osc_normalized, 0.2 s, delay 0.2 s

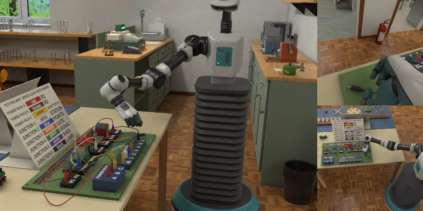R 529 -394 830, -31 30 -90, 69 72 0, 11, tips 18 29 107, 18 65 108, 6 44 74, -10 40 66, -21 39 60. Base. Camera 2238 28 1416, -95 -18 -26, -19 98 2

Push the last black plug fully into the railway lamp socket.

[-0.013, 0.015, -0.119, -0.003, -0.001, 0.029, 0.78, 0.000, 0.000, 0.000, 0.000, 0.000, 0.000, 0.000, 0.000, 0.000, 0.000, 0.000, 0.000, 0.000, 0.000, 0.000, 0.000, 0.000, 0.000]
